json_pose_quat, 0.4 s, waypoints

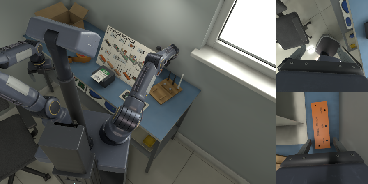R 663 -365 44, 17 30 -94, 87 -49 0, 76. L 280 299 213, 0 0 -100, 41 -91 0, 110. Base. Camera -443 -239 1119, 62 0 -79, 11 -99 8
{"right": {"position": [0.663, -0.365, 0.044], "rotation": [0.088, -0.851, -0.496, -0.149], "gripper": 0.076}, "left": {"position": [0.280, 0.299, 0.213], "rotation": [0.001, -0.978, -0.207, 0.000], "gripper": 0.110}, "base": [0.000, 0.000, 0.000]}

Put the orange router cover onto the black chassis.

{"right": {"position": [0.666, -0.358, 0.022], "rotation": [0.087, -0.851, -0.496, -0.150]}}
